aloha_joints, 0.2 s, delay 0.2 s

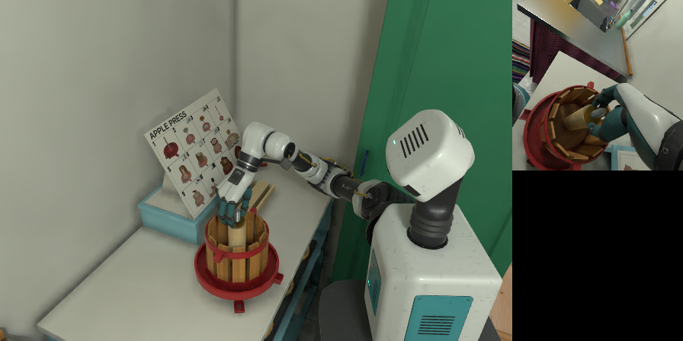R joints 35 62 135 95 -94 -1, 407 -252 1061, 0 -1 -100, 57 82 -1, 31, tips 15 24 124, 25 71 125, 6 69 125, -10 40 62, -20 35 57. Torso joints 293. Base. Camera 318 534 1727, 4 -84 -55, -100 -7 3
[0.615, 1.082, 2.355, 1.655, -1.634, -0.015, 0.32, 0.015, 0.024, 0.124, 0.025, 0.071, 0.125, 0.006, 0.069, 0.125, -0.010, 0.040, 0.062, -0.020, 0.035, 0.057, 0.293, 0.000, 0.000, 0.000]

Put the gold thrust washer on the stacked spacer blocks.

[0.616, 1.079, 2.355, 1.653, -1.637, -0.015, 0.37, 0.015, 0.021, 0.124, 0.025, 0.075, 0.125, 0.006, 0.072, 0.125, -0.010, 0.040, 0.063, -0.019, 0.035, 0.057, 0.292, 0.000, 0.000, 0.000]
